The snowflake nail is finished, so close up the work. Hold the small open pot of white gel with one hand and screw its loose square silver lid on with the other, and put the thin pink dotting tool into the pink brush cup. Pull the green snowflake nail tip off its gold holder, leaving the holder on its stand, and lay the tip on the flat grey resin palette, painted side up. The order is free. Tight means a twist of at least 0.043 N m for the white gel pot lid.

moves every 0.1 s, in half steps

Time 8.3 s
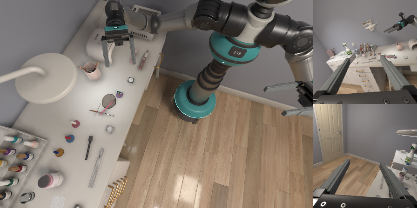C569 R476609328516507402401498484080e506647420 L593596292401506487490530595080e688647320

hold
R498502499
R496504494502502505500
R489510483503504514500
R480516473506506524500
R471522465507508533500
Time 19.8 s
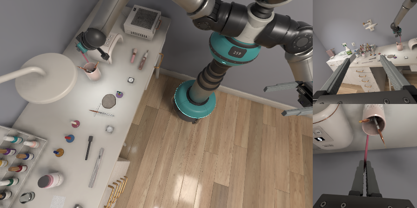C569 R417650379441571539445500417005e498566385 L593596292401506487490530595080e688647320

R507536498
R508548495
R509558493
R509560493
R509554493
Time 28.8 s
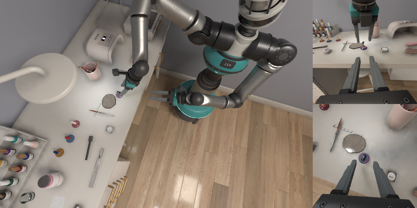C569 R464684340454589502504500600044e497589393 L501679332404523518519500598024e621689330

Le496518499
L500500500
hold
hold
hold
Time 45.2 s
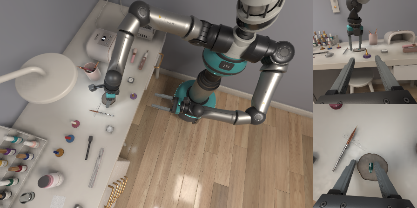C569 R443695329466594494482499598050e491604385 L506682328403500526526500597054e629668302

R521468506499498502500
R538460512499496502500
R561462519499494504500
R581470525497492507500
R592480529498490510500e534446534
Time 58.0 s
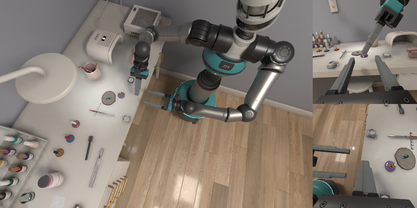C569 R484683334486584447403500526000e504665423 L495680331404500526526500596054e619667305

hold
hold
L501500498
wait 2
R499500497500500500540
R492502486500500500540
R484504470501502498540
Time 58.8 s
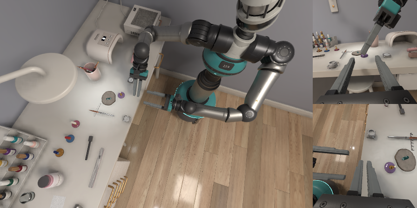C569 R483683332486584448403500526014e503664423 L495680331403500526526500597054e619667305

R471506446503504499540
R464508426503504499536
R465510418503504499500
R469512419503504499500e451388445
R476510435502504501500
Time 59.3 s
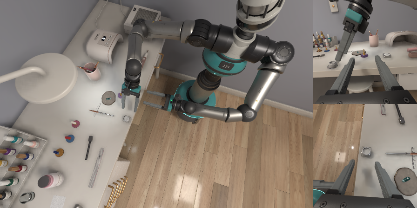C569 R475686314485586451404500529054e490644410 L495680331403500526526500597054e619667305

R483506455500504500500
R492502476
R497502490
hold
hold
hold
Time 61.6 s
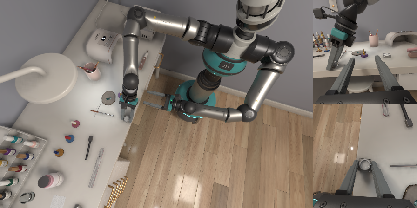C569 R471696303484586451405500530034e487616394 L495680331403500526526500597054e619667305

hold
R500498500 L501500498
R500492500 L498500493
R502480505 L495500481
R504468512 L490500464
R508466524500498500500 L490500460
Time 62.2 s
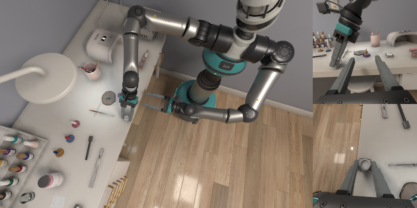C569 R472692304484586451405500530033e488617397 L494680327404500526526500596054e617662303

R516472536e498586561 L491500469
R523478541500496500500e506636562 L493500478
R528480549500496500500e520646548 L495500485
R534480567502496501500e534626545
R529482569502496501500
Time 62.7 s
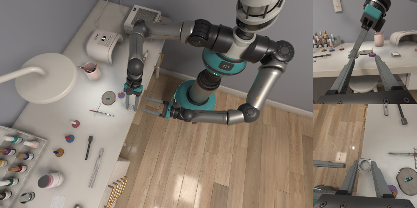C569 R479685317486586450404500527033e492649412 L493680322404500527527500596054e614657302

R520486553
R512494530
R506498513502500501500
hold
hold
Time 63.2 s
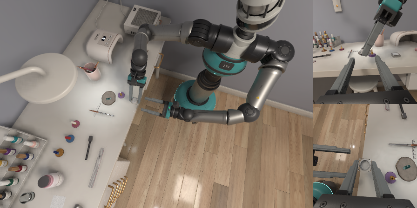C569 R482683324486586450403500526033e496656416 L493680322404500526526500596054e614657302

L493500502
L481502505
L465502512
L456502513
L456500513
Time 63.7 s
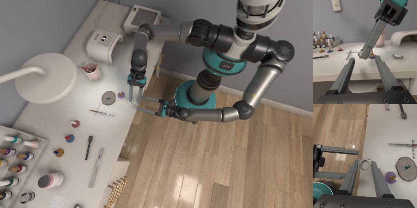C569 R482683324486586451403500526033e496656416 L486681324404500527527499596054e607656305

L461500513
L473500509
L483500504
R500500500
hold
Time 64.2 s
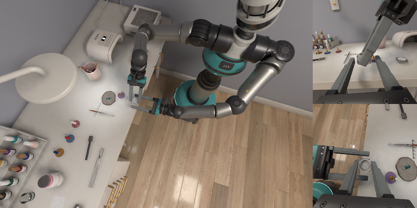C569 R482683324486586451403500526033e496656416 L479681326404500527527499596054e600655310

hold
L500500500500500500460
L500500500500500500460
L500500500500500500460
L500500500500500500460
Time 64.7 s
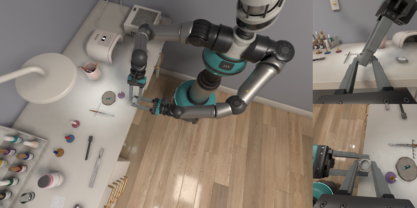C569 R482683324487586451403500526033e496656416 L479681326404500526526499596034e600655310

L500500500500500500466
hold
hold
hold
R500500500500500500519
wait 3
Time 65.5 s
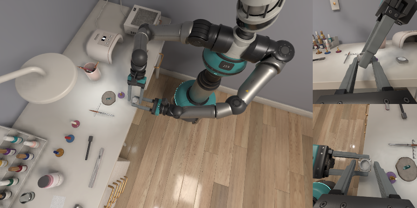C569 R482683324487586451403500526047e496656416 L479681326404500526526499596033e600655310

hold
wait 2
R500498500
R500490500503500499500
R502482501505500498500
R501478503512500496500
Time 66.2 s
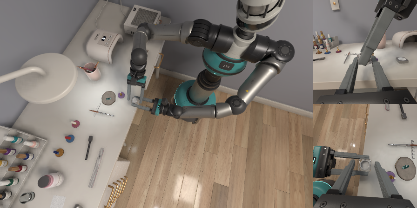C569 R482680324488588453403500526052e494654415 L479681326404500526526499596033e600655310

R502476507521500495500
R498480516528500494500
R494486532531502493500
R490498554529502492500
R483508577524502492500
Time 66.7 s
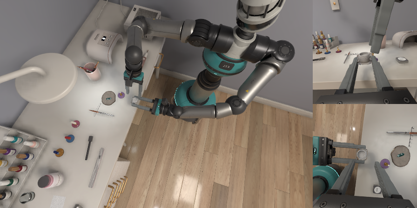C569 R481677334494597477404500527052e489640410 L479681326404500527527499596033e600655310

R477516594522504493500
R475522598521504495500e520536538
R477530594521504495500e520514544
R480538586521504495500e519502546
R482540568517504496500e515494538
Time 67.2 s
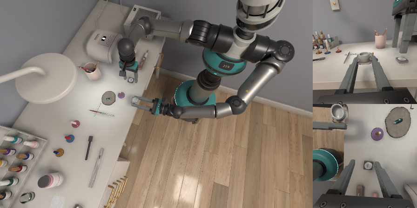C569 R476683357498600494405500530052e495649420 L479681326404500527527499596033e600655310

R487532544512502496500e510494525
R493520523507500498500
R498510510
R499502502502500501500
R500500500
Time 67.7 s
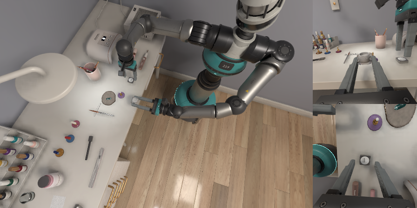C569 R474688363500600500405500531052e496648423 L479681326404500526526499596033e600655310

hold
R500506500
R500514500
R499524502
R499530502
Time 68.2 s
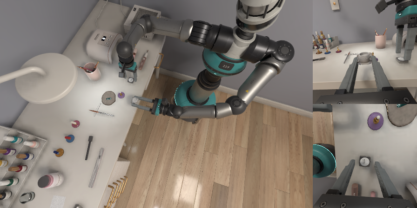C569 R474692364500600500405500531052e497649424 L479681326404500526526499596033e600655310

R500530500
R500520500
R500510500
hold
hold
hold
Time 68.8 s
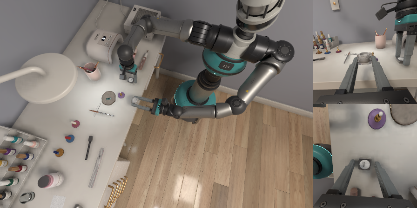C569 R474696364500600500405500531052e497650425 L479681326404500526526499596033e600655310

R500500500500500500491
hold
R500500500500500500491
R500500500500500500491
R500500500500500500491
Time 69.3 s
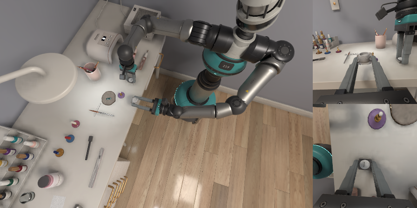C569 R474696364500600500405500531034e497650425 L479681326404500526526499596033e600655310

R500500500500500500491
hold
hold
R500496500500500500491
R500490500
R501478498500498500500
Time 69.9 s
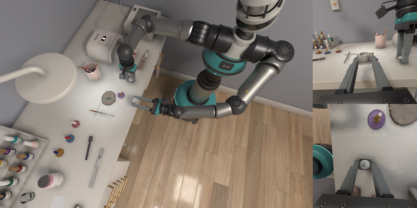C569 R474695364500600500405500531033e497650424 L479681326404500526526499596033e600655310

R501468496500494500500
R502464490500484500500
R502466484500474500500
R504470478500470500500
R505472476500466500500
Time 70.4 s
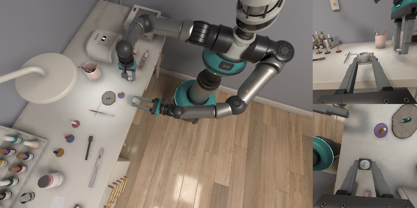C569 R475685360500600500401500511033e494646421 L479681326404500526526499596033e600655310

R505474476500462500500
R505476476500462500500
R505476476500464500500
R503474475499464502500
R504474474499462502500
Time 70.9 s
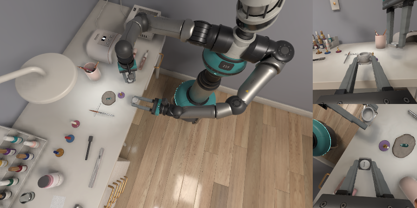C569 R475678353500600500403500475033e491640415 L479681326404500526526499596033e600655310

R504476474500462500500
R504478474500464500500
R504480472500464500500
R507486471500464500500
R506492468500464500500
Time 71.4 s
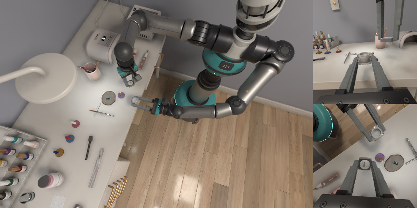C569 R477673345500600500418500443033e488632409 L479681326404500526526499596033e600655310

R507492466500464500500
R505492465500462500500
R505494465499462502500
R505494464499464502500
R507496464500464500500
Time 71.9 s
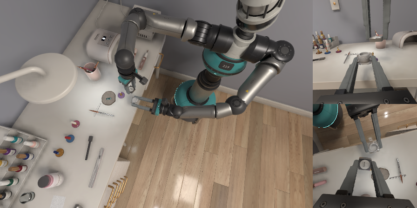C569 R478672336500600500440500420033e487624401 L479681326404500526526499596033e600655310

R507500466500464500500
R506506468498464499500
R505510470498466499500
R503512475500470500500
R502508484499480502500
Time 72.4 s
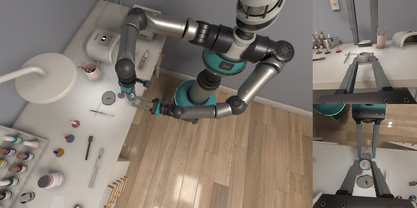C569 R479673327500600500471500404033e487618394 L479681326404500526526499596033e600655310

R502504490499488502500
hold
hold
hold
R503504499
R507506498
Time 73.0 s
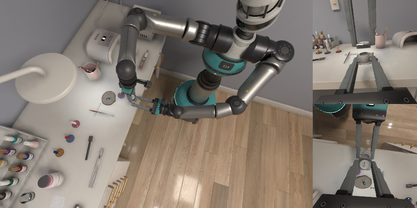C569 R479674327500600500474500403033e487618393 L479681326404500526526499596033e600655310

R511510498
R512514496
R510514497
R505512498
R503512499
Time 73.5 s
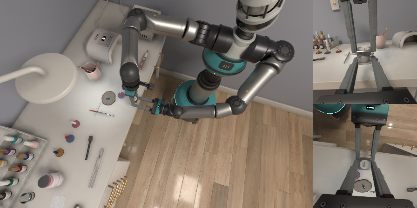C569 R482677326499600500474500403033e487618393 L479681326404500526526499596033e600655310

R500512500
R500510500
R500506500
R500504500500500500500
hold
hold
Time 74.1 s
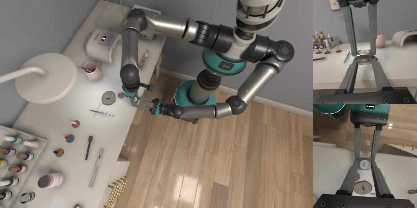C569 R482679326500600500474500403033e487619393 L479681326404500526526500596033e600655310

R500502500500544500500
R500502500500588500500
R500502500498604499500
R499502502499604497500e499504502
R499504502501606498500
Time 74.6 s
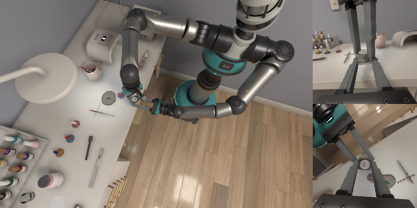C569 R482679326500600500418500443033e487618393 L479681326404501527527500596033e600655310

R500504500501606498500
R500502500501606498500
R501502503499606497500e499504502
R501504503499604497500
R501504503501604498500
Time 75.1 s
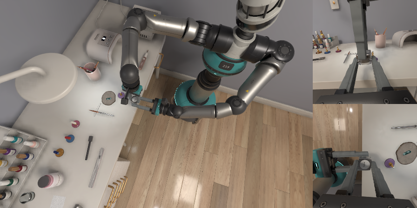C569 R482679326500600500411500546033e487618393 L479681326404501527527500596033e600655310

R502502501501606498500 L500498500501500503500
R502502501499606497500e499504502
R502504501499606497500
R502504501499606497500
R502502501499606497500
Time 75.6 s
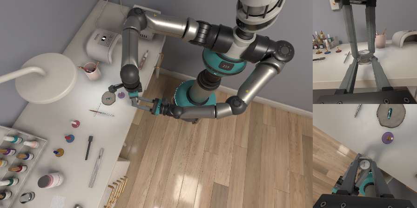C569 R482679326499600500489499599033e487617393 L480681326404500527527500596033e600655310

R502502501499598497500
R502502501499562497500e499506504
hold
hold
hold
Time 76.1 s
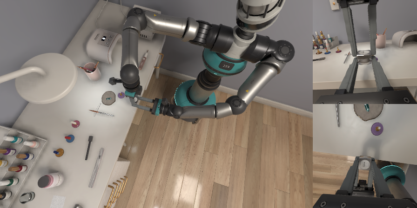C569 R482679326499600501526500597033e487617393 L480681326404500527527500596033e600655310

R501502498498500499520
hold
hold
hold
hold
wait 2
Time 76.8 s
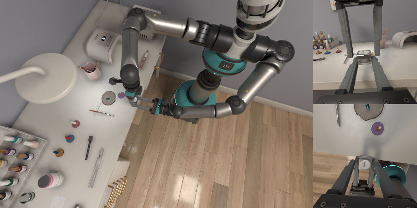C569 R482680326500600500526500597053e487617393 L479681326404500527527499596033e600655310

hold
R500500500500478500500
R500500500502436501500
R500500500502406501500
R500500500499396502500
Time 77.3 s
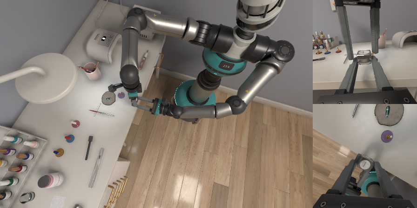C569 R482680326500600500475500597053e487617392 L479681326404500527527500596033e600655310

R500500500499396502500
R502498501502396501500e499506502
R500498500502396501500
R499502502500396500500
R500500500499396502500
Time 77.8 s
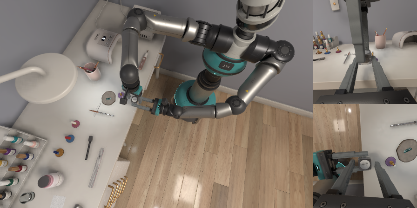C569 R482680326500600500406500534053e487618393 L479681326404500527527500596033e600655310

R500500500499396502500
R500500500500396500500
R500500500500396500500e499506497
R500500500501396503500
R500502500501396503500
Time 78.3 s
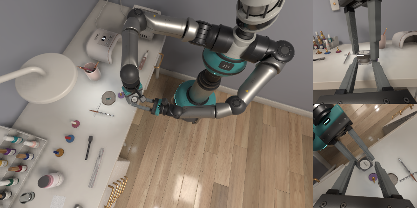C569 R482680326500600500414500449053e487618393 L479681326404500527527500596033e600655310

R500500500500396500500
R500498500500396500500
R500500500500418500500
R500500500500460500500
R500500500
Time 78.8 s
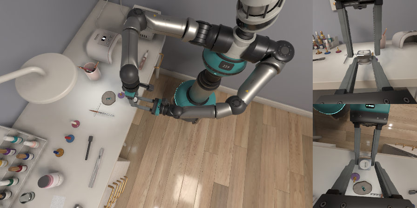C569 R482680326500600500474500403053e487618393 L479681326404500527527500596033e600655310

hold
hold
R500500500500500500491
hold
hold
R500500500500500500491
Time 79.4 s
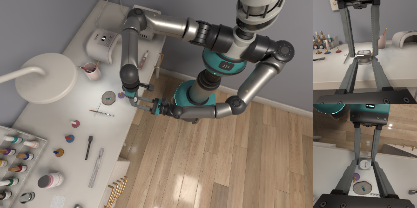C569 R482680326500600500474500403039e487618393 L479681326404500527527500596033e600655310

hold
R500500500500500500491
hold
hold
R500500500500526500500e499506497
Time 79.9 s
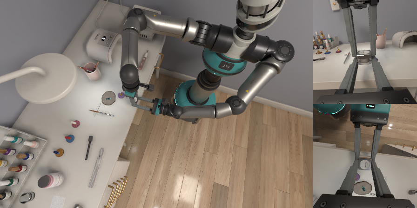C569 R482680326500600500472500404033e487618393 L479681326404500527527499596033e600655310

R500500500500568500491
R500502500500598500500
R500500500500606500500
R500500500501608498500
R500500500501608498500e499504502
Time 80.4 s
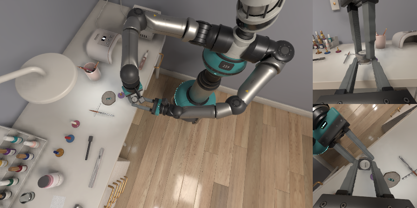C569 R482680326500600500406500465033e487618393 L479681326404500527527499596033e600655310

R500500500499608497500
R500502500499610497500
R500500500501610498500
R500500500501608498500
R502500501499608497500
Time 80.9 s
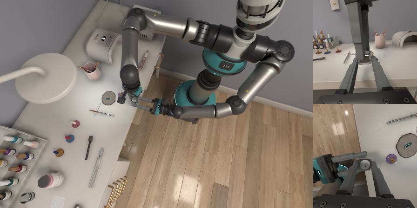C569 R482680326500600500421500561033e487617392 L479681326404500527527500596033e600655310

R502502501498608499500e499504502
R503500499499608497500
R500500500499610497500
R500500500499594497500 L498498499
R500500500498566499500
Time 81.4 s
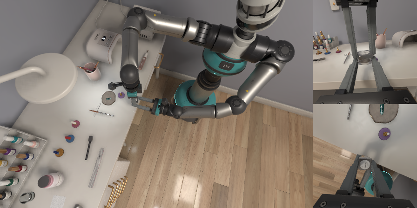C569 R482680326500600501497499600033e487617393 L480681326404500527527500596033e600655310

R501502498498548499500e499506502
R502502501500544500500
R500502500500534500500
hold
hold
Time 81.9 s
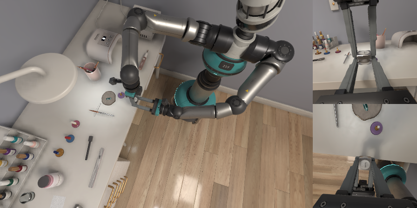C569 R482680326500600501529499596033e487617392 L480681326404500528528500596033e600655310

R500502500498504499500
hold
hold
L498500499500498500521
hold
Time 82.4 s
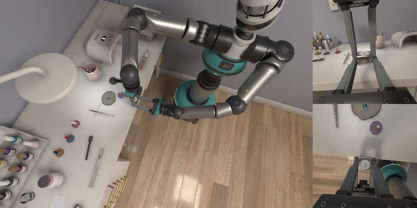C569 R482680326500600500530500595033e487617393 L479681326404500528528500596044e599654310

L499502497
hold
hold
hold
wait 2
L505500498
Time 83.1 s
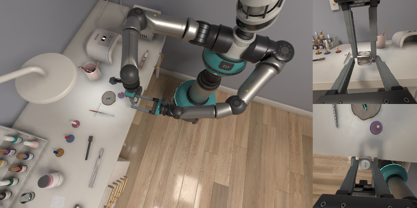C569 R482680326500600500530500595033e487617393 L480681326404500527527500596054e600655310

L514502497
R499500497 L529500492
R496500494 L546498488501500498500
R484504479 L553496486499500491500
R470512456 L548490486496500481500
